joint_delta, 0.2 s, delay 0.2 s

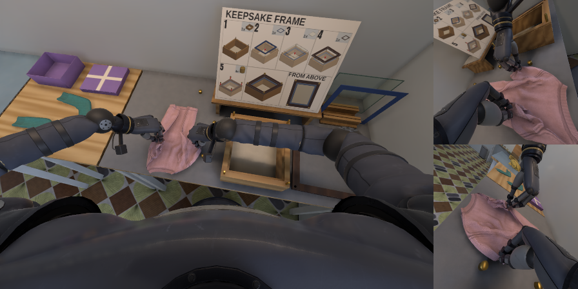R joints 45 21 -87 97 35 -44 18, 402 75 807, 1 3 -100, 42 91 3, 0, tips 14 40 126, 22 49 125, 3 50 126, -12 47 121, -28 49 110. L joints 36 67 -71 109 79 -34 -30, 413 236 843, 0 0 -100, -47 88 0, 0, tips 16 -39 126, 21 -54 127, 4 -51 125, -13 -47 122, -28 -49 110. Torso joints 779. Base. Head 0 66. Camera 110 0 1467, 41 0 -91, 0 -100 0

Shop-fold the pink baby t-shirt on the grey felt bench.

Rt503520493i499493497m501494497r500500500l500500500 L510503500508549471425500t501480493i499512496m500504498r500500500l500500500 B500500500 E501500
